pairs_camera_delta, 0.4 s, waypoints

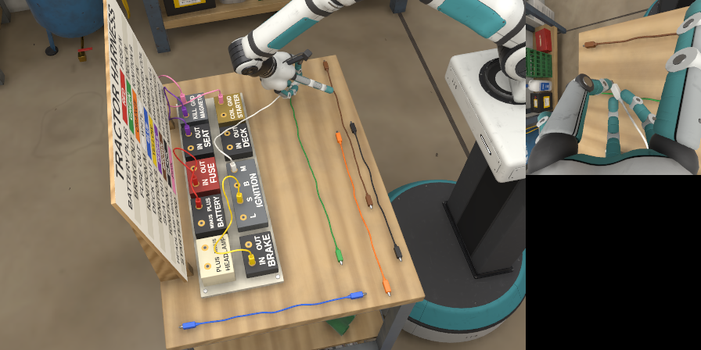R 85 -259 1481, 50 7 86, -56 79 26, 22, tips 0 -17 146, 113 -37 129, 12 15 147, -12 16 147, -113 -37 129. Base. Camera 1171, -5 -55 -84

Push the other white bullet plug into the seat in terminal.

position x=-45 y=+11 z=-53 rotation rx=-8.2 ry=-5.2 rz=+11.0 grip=-17 thumb thumb_x=+0 thumb_y=-1 thumb_z=+1 index index_x=+0 index_y=+0 index_z=+0 middle middle_x=-7 middle_y=-3 middle_z=-3 ring ring_x=+7 ring_y=-4 ring_z=-3 little little_x=+0 little_y=+0 little_z=+0
